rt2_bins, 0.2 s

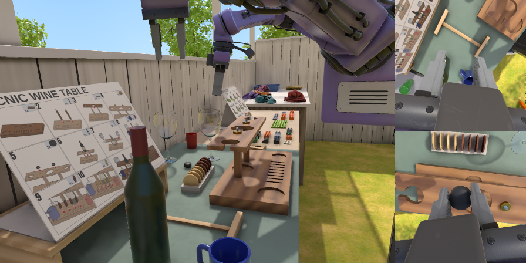R 460 18 1078, 16 8 -98, 46 -89 0, 31. L 431 297 1189, 11 -18 -98, -87 -50 0, 42. Base. Camera 68 790 1153, 51 -83 -24, -86 -51 -5

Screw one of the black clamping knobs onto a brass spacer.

0 100 133 111 128 128 117 199 128 128 128 128 128 128 141 128 128 128
